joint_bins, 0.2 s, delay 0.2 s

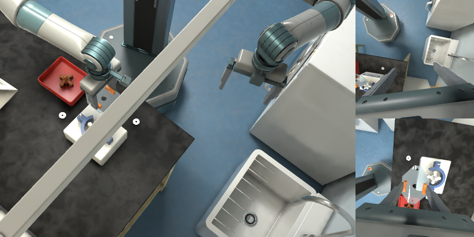R joints 88 6 -90 85 -92 90 8, 599 74 176, -1 -1 -100, 95 -32 -1, 75. L joints 113 74 -95 107 -79 104 -146, 504 488 335, 1 0 -100, 0 100 0, 128. Torso joints 759. Camera 1070 331 1282, -40 0 -92, -30 94 13

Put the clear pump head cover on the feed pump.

126 122 127 107 127 125 113 127 128 128 128 128 128 128 128 255 128
